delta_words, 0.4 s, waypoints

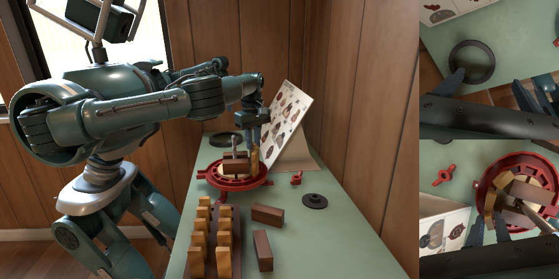R 115 346 767, 0 100 -1, -90 0 -43, 20. L 34 311 1081, 1 100 -1, -57 0 -82, 91. Base. Camera 480, -4 38 93, 100 10 0

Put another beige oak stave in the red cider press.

R up 17 tipaway 0 close 1 L right 0 B500500500
